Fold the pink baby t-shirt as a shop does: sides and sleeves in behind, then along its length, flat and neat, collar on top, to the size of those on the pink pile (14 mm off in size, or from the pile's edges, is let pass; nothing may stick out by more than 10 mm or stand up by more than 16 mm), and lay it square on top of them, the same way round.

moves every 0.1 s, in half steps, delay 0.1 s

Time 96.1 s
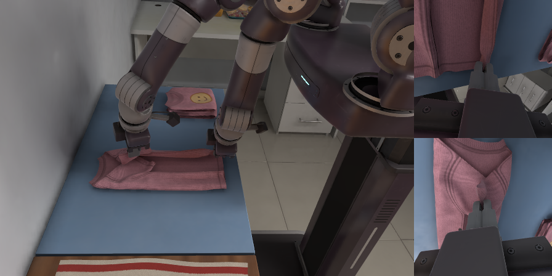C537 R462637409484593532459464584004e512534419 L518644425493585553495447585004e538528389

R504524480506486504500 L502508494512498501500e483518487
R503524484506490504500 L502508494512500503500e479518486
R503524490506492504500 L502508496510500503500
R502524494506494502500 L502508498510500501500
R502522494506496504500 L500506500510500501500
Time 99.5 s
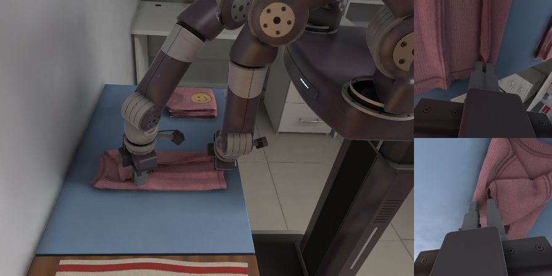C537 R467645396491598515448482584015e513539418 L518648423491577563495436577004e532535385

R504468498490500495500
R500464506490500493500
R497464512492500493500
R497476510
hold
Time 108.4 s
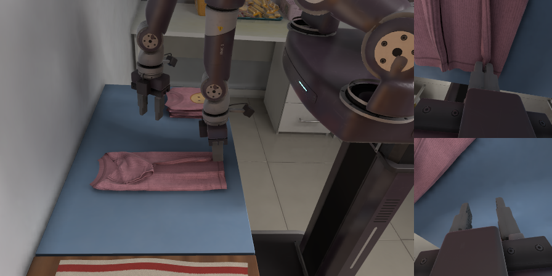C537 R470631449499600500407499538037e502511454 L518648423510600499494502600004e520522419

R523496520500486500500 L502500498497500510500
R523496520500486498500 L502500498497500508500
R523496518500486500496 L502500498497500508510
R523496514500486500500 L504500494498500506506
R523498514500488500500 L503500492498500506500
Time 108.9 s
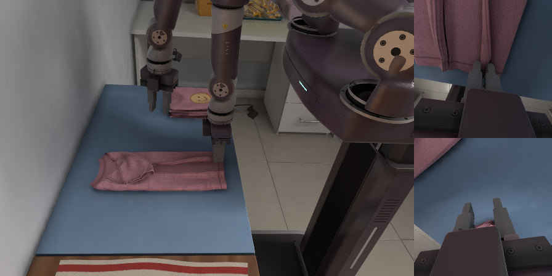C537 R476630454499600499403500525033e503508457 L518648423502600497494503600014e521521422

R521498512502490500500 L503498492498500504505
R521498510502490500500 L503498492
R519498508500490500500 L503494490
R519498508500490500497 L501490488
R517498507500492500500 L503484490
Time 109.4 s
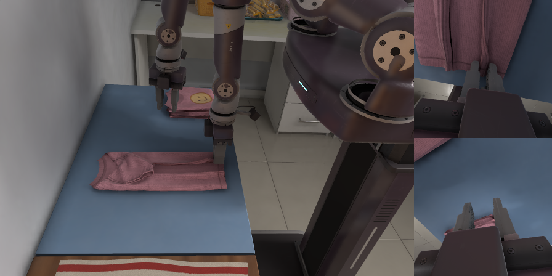C537 R481630457499600499401499516032e503506459 L518647421500600496493504600015e521520422

R516498505500492500500 L504480494
R510498503 L504482498
hold
hold
R502498498
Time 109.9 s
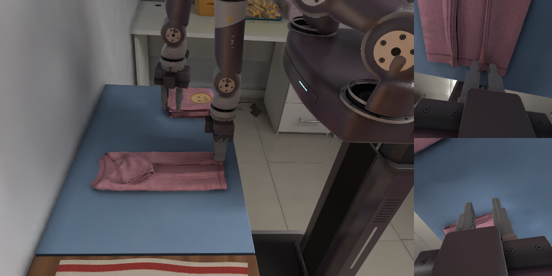C537 R483630458499600499401500511030e503505460 L518644421500600496493504600015e521518421

hold
hold
R502498496
hold
hold
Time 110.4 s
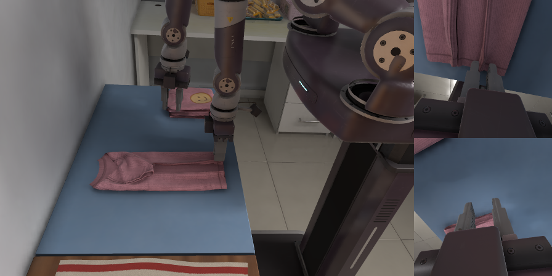C537 R483630458500600499401500512030e504505459 L518644421500600496493504600015e521518421

hold
L502498498502502500500
L500496496502508500500
L496494496502516500500
L494492494502526498500
Re498502500 L493490489504538498500e498492478
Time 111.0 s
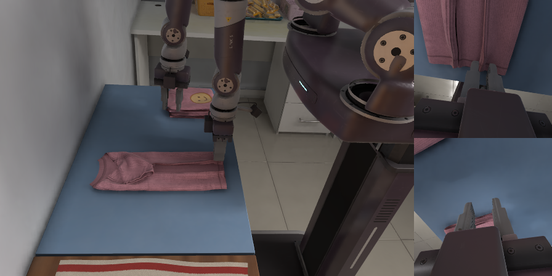C537 R483630458500600499401500512030e504505459 L518644420500600497502503600015e521517420

Re498502500 L491488485504548498500e502490470
R504496498e498504500 L494486479504556498500e505490464
Re500502498 L498486474504562498500e507490462
Re500502500 L500488468504568498500e511492457
Re500500500 L505492464504572498500e518496455
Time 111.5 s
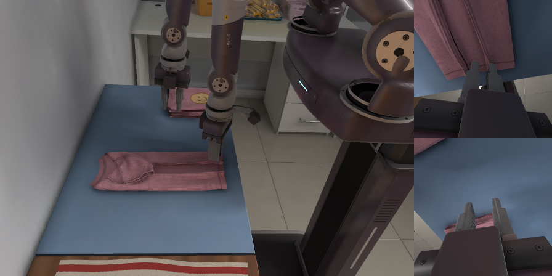C537 R483630458500600499401500512030e504505459 L515641416501600500548500588015e523514410

Re500500498 L509494461502572500500e522498454
Re500500500 L513496457502572500500e526500456
Re500500500 L517498457500568502500e528504456
Re500498500 L519502459500562502500e531506460
Re500498500 L521504462500556500500e531508464
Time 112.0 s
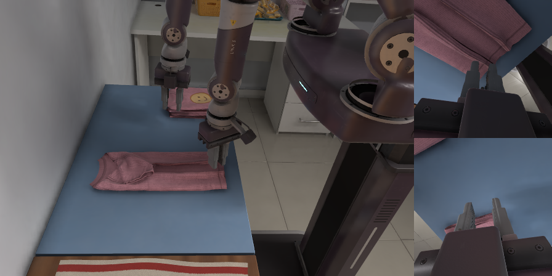C537 R483630458500600499401500512030e504505459 L517640406500600501591499542015e530514399

Re500500498 L519504467500548500500e527508468
Re500500500 L516504473498540500500e524506476
L512502481498528502500e515506485
L509500487500516502500e509504493
L506500494500506500500e504502496
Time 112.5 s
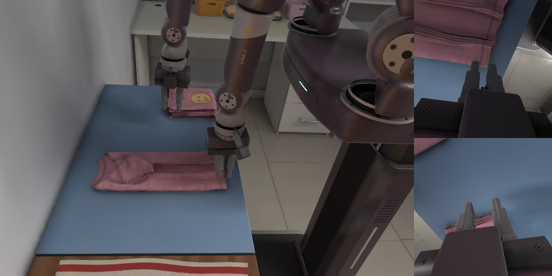C537 R483630458500600499401500512030e504505459 L520641399500600500600500508015e536516393

Le500502500
L500498500
hold
hold
R502500498
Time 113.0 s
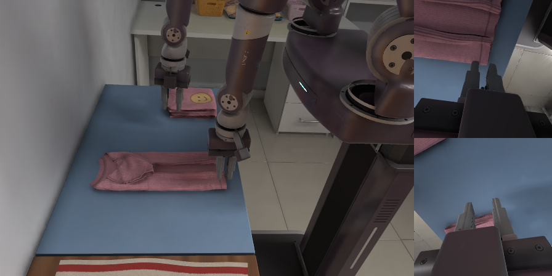C537 R483630458500600499401500512030e504505459 L521641399500600500600500506015e536516393

R503498492500498500500
R503498484
R504498476500498500500
R508498469500496500500
R513498463500496500500
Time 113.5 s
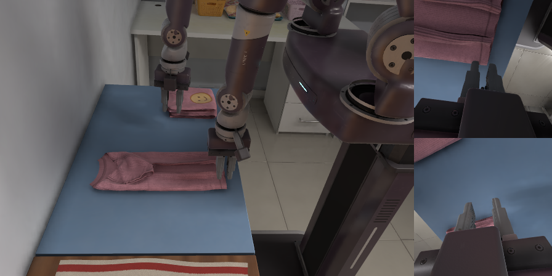C537 R484630453500600500400500510030e504505456 L521641399500600500600500506015e536516393

R517500457500496500500
R522502454500494500500
R530504452500494500500
R536508451500494500500
R544510451500494500500
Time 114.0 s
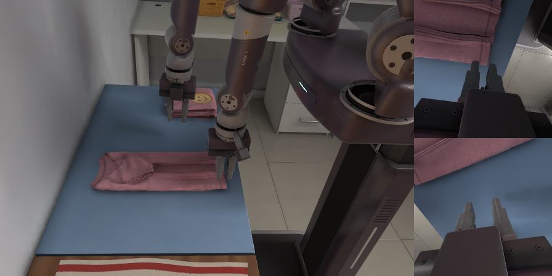C537 R490631441500600500400500505030e506506445 L521641399500600500600500506015e536516393

R552512456500492500500
R557514460500494500500
R561516467500494500500
R562518471500494500500
R562518479500494500500
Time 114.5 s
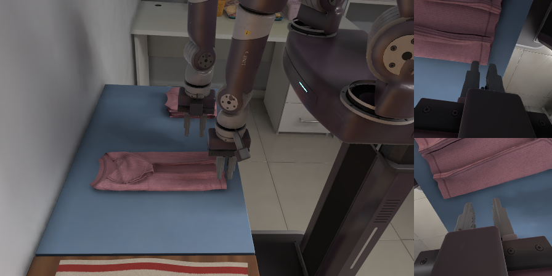C537 R504635431500600500400500499030e510508433 L521641399500600500600500506015e536516393

R559518485500494500500
R555518490500494500500
R547516494
R540512497498496498500
R530508498
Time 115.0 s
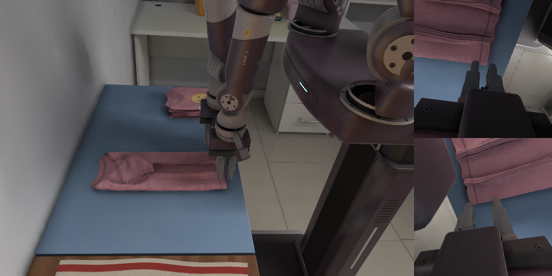C537 R517640428500600500400500495030e513513425 L521641399500600500600500506015e536516393

R520506500
R510502501
hold
Re513498507
Re513500507
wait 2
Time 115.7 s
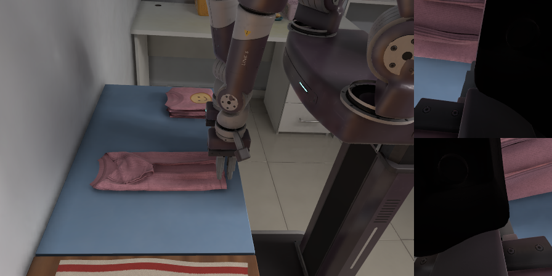C537 R520641428500600500400500494030e514514424 L521641399500600500600500506015e536516393

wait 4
R502500504
hold
Re513498507
hold
hold
R502504500 L502504500500500500503
R500510500500500502497 L502510500500500500505
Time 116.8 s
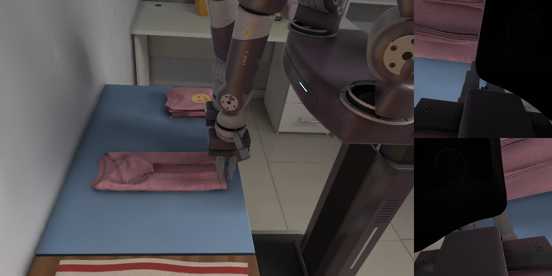C537 R520641429500600500400500494030e513515424 L521641399500600500600500506018e535516393

R500516500 L502516500
R500518500 L500518500500500502503
R502520500 L500520500
R502520502 L502518500
R502518502 L500516500
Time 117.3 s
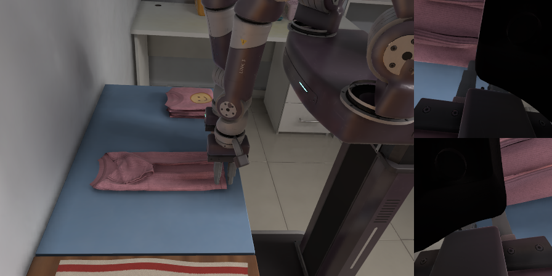C537 R519646429500600500400500494027e512520423 L521646398500600500600500506023e534521393

R502514500502500500497 L500512500
R502508500
R502502500 L502502500500502500503
L502500500500502500503
hold
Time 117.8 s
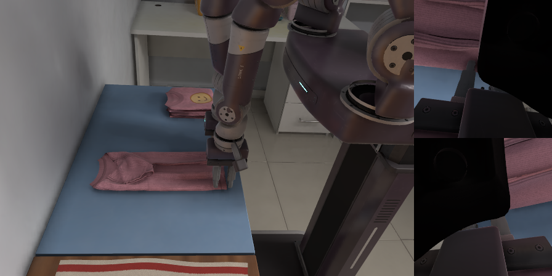C537 R519648429500600501400500494024e512522422 L520648398500600500600500506026e533523394

hold
L502498500
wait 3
R502502500 L502500500
L502502500
R502504500
R500504500
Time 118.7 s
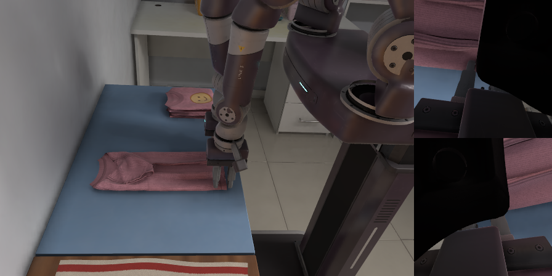C537 R519649429500600501400500494024e512523422 L520648398500600500600500506026e533523394

L502500500
R502502500 L502502500
R502504500
R502504502 L500502500
R502504502 L500502502
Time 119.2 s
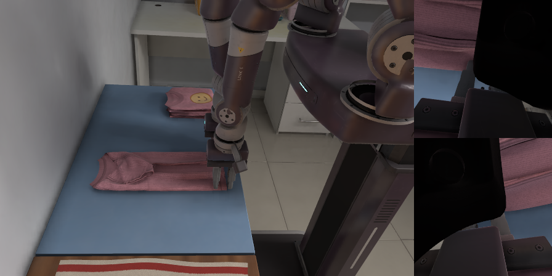C537 R519650429500600501400500494024e512524422 L521649398500600500600500506026e533523394

R502502500 L502504502500500500497
hold
R502502500 L502502500
L502502500
L502502500
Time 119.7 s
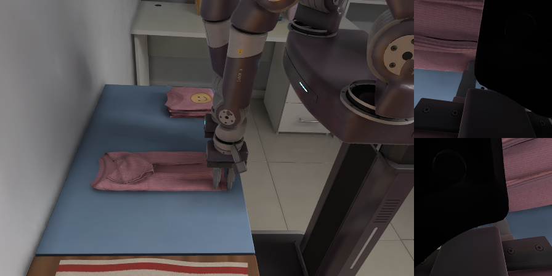C537 R519651429500600501400500494024e512524422 L520650398500600500600500506023e533524394

hold
L502500500500500500503
hold
L500500500500500500497
hold
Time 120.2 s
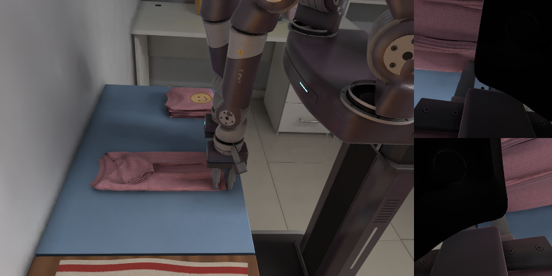C537 R519651429500600501400500494024e512524422 L521650398500600500600500506026e533524394

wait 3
L502502500
R502502500 L502502500500500500503
R502504500 L502502500
hold
L502502500498500500497
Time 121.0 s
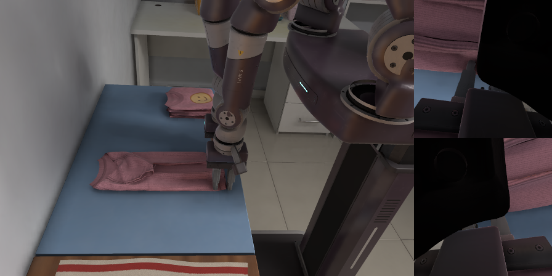C537 R519651429499600501400499494025e512524422 L520650398500600500600500506026e532525394

R500502500500500500495 L500502500498500500494
hold
R498502500500500500496 L500502500500500500496
R498502500 L498504500
R498504502500498498496 L498502498500500500496
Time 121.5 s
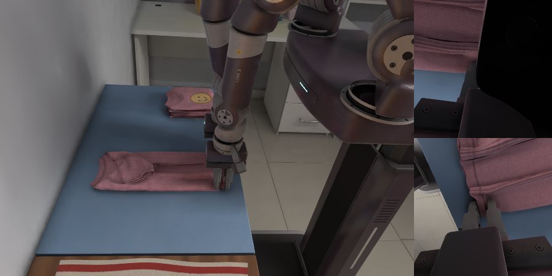C537 R519651429499600500400499494016e511524422 L520650399499600500600501506016e533525394

R496504502 L496502500
R496502500500500500496 L498504500500500498496
R496502500 L496502500
R498504500500500500497 L498502500500500500497
R496504500 L496502500
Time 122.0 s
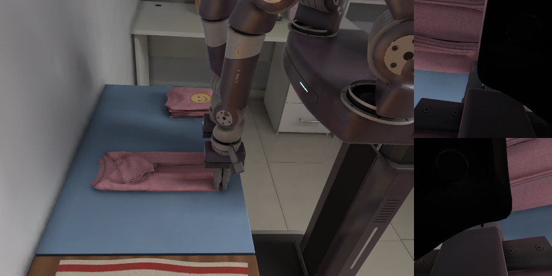C537 R518651429499600500400499494006e511524423 L519650398500600500600500506006e532525394

hold
R498502500 L498504500
hold
R498504500500500500490 L498502500500498500490
hold
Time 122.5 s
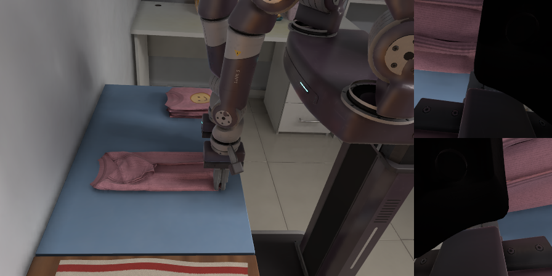C537 R517651429500600500400500494005e511524423 L518650398500600500600500506005e531525393

hold
hold
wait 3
R492490499 L492490499
R484476499 L484478499498500500500
R480468498 L480468498
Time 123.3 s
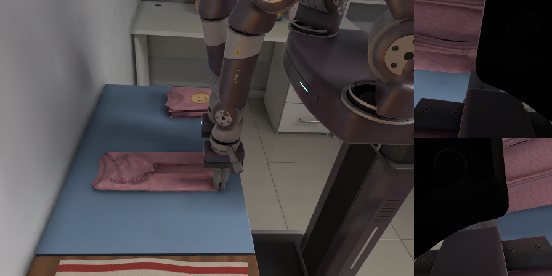C537 R516649428500600500400500494005e511522424 L517649398500600500600500506005e531523393

R480462498 L478462498
R480460498 L478460498
R476460498 L476460498
R472460498 L472460498
R470460498 L470460498
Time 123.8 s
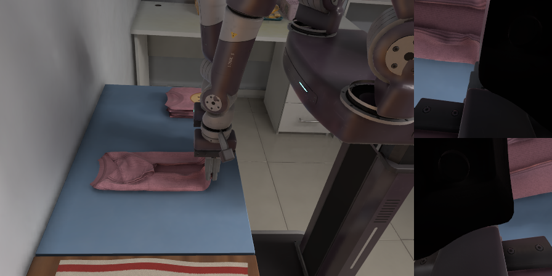C537 R510640428499600500400499494005e512511428 L511639398500600499600501506005e532515391

R470460498 L470460498
R470460496 L468460500
R468462496 L466462499
R466464497 L464462497
R464466497 L464466497
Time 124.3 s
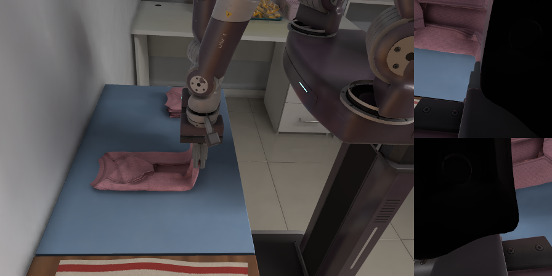C537 R501630427500600500400500494005e513503433 L502629397500600499600500506005e531509388

R464468497 L464468497
R464472497 L464472497
R464476497 L462476497
R462480497 L462480497
R460482495 L462482497
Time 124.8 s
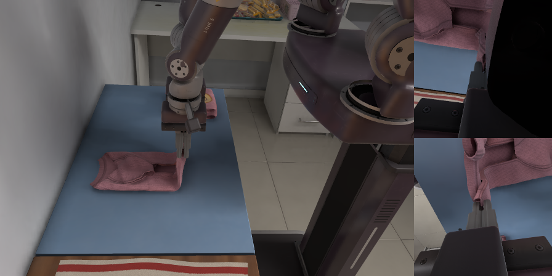C537 R492622426500600500400500494005e514499436 L492622396500600499600500506005e529507387

R462486495 L460486497
R462490497 L460490497
R460494497 L462494497
R460498497 L462498497
R462504495 L462502497
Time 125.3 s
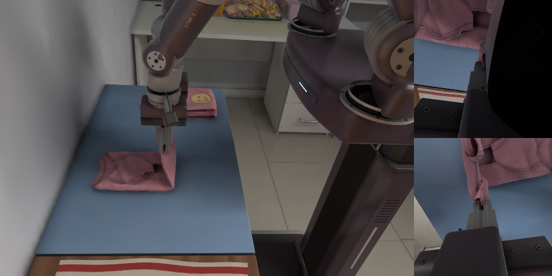C537 R481620425500600500400500494005e511501438 L482620395500600499600500506005e524509386

R462506495 L462506497
R462510497 L462510497
R462514497 L462514497
R464518497 L462518497
R466520495 L464522497
